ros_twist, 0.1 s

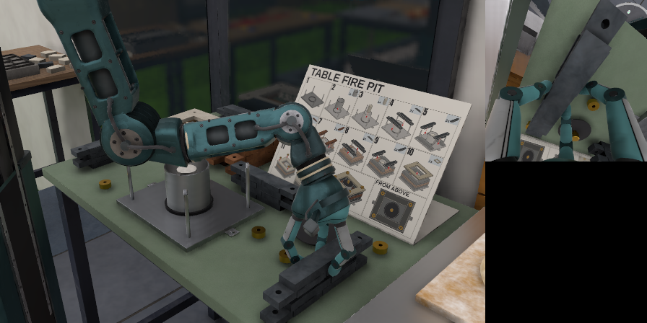R 469 -64 64, -1 0 -100, -66 75 0, 41, tips 0 -34 152, 23 13 151, -23 13 151. Base. Camera 332 -779 603, 1 90 -44, 100 -2 -2

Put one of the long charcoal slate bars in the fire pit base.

twist: {linear: {x: -0.045, y: 0.105, z: 0.199}, angular: {x: 0.01, y: -0.03, z: 0.40}}
gripper: {position: 0.027}
thumb: {thumb_x: 0.000, thumb_y: 0.000, thumb_z: 0.000}
index: {index_x: 0.000, index_y: 0.000, index_z: 0.000}
middle: {middle_x: 0.000, middle_y: 0.000, middle_z: 0.000}
cmd_vel: {linear: {x: 0.000, y: 0.000}, angular: {z: 0.00}}
